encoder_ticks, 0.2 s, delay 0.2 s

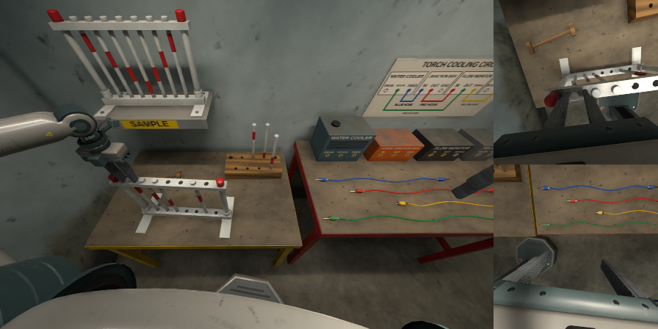R joints 6 101 4 116 105 -94 27, 410 -536 481, 0 0 -100, 0 -100 0, 128. L joints 117 86 -127 119 -93 81 -142, 425 515 312, -1 0 -100, 10 -99 -1, 36. Torso joints 826. Base. Camera 130 12 827, 64 10 -76, 15 -99 0
2112,3202,2096,3372,3239,983,2351,128,3384,3027,601,3403,988,2971,437,36,826,0,0,2048

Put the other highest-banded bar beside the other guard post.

2110,3203,2097,3371,3239,983,2351,128,3402,2999,631,3403,1024,3005,458,36,826,0,0,2048
